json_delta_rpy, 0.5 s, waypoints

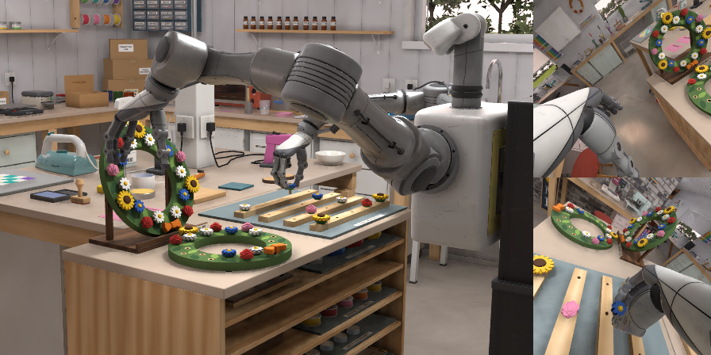R 667 -296 960, 0 0 -100, 47 88 0, 23, tips 15 31 134, 26 70 135, 7 70 135, -11 45 62. L 523 497 1152, 0 0 -100, -100 0 0, 104, tips 9 10 133, 25 -112 135, 6 -113 135, -11 -113 131. Base. Camera -546 1704 1421, 53 -82 -19, -84 -54 1

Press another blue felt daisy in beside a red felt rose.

{"right": {"position": {"x": -9.6, "y": 124.9, "z": 0.0}, "rotation": {"roll": -0.1, "pitch": 0.1, "yaw": -0.4}, "grip": 0.08, "thumb": {"thumb_x": 2.1, "thumb_y": 23.6, "thumb_z": -7.3}, "index": {"index_x": -2.0, "index_y": -12.0, "index_z": -4.1}, "middle": {"middle_x": -0.6, "middle_y": -12.6, "middle_z": -4.9}, "ring": {"ring_x": -1.0, "ring_y": 1.3, "ring_z": -1.5}}, "left": {"position": {"x": -0.2, "y": 0.4, "z": 0.1}, "rotation": {"roll": 0.5, "pitch": 0.0, "yaw": 0.0}}, "base": {"forward": -0.1, "left": 0.1, "turn_left": 0.0}}
